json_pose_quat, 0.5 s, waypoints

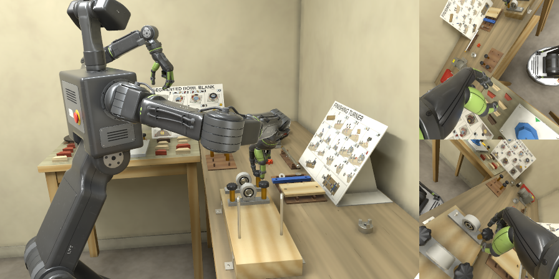R 420 -312 934, -1 0 -100, 30 95 0, 27, tips 13 18 124, 15 76 126, 7 44 67, -10 41 59, -22 41 54. L 380 298 1173, -21 28 -94, -58 74 34, 40, tips 15 -19 124, 23 -75 126, 6 -74 125, -10 -41 66, -21 -39 60. Base. Camera -330 -1181 1407, 52 80 -29, 83 -56 -5
{"right": {"position": [0.420, -0.312, 0.934], "rotation": [0.004, -0.154, -0.988, -0.002], "gripper": 0.027, "thumb": [0.013, 0.018, 0.124], "index": [0.015, 0.076, 0.126], "middle": [0.007, 0.044, 0.067], "ring": [-0.010, 0.041, 0.059], "little": [-0.022, 0.041, 0.054]}, "left": {"position": [0.380, 0.298, 1.173], "rotation": [0.053, 0.322, -0.930, -0.166], "gripper": 0.040, "thumb": [0.015, -0.019, 0.124], "index": [0.023, -0.075, 0.126], "middle": [0.006, -0.074, 0.125], "ring": [-0.010, -0.041, 0.066], "little": [-0.021, -0.039, 0.060]}, "base": [0.000, 0.000, 0.000]}

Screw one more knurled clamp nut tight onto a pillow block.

{"right": {"position": [0.420, -0.312, 0.963], "gripper": 0.026, "thumb": [0.015, 0.019, 0.124], "index": [0.015, 0.075, 0.126], "middle": [0.007, 0.044, 0.073], "ring": [-0.010, 0.041, 0.063], "little": [-0.022, 0.040, 0.058]}, "left": {"thumb": [0.014, -0.019, 0.124], "ring": [-0.010, -0.041, 0.065]}}
